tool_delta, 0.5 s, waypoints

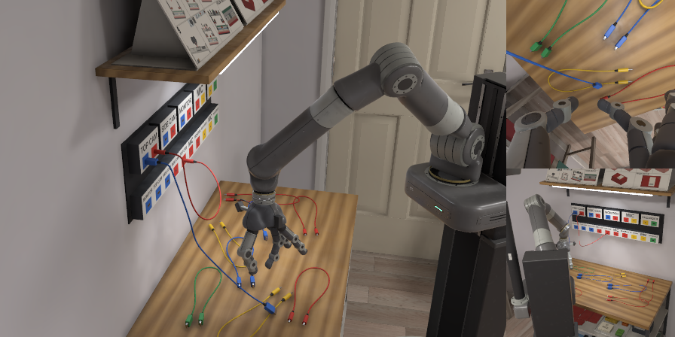R 33 916 1357, 0 99 -16, 75 11 65, 33, tips 0 -34 176, 30 123 158, 0 22 177, -30 124 157. Base. Camera 1852, 0 42 91, 100 -1 0

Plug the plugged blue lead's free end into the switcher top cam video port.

R499517573479497461501t500504500i500501499m500505501r500501499 B500500500
